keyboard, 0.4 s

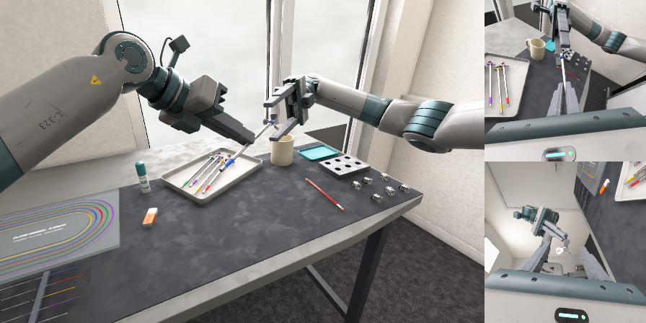R 69 184 564, -55 14 -82, 18 98 4, 76. L 3 190 475, 66 62 42, 73 -42 -54, 7. Camera 409, -1 46 89, 100 3 0

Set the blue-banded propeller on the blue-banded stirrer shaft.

R> a1 s2 L> r1 s1 x7
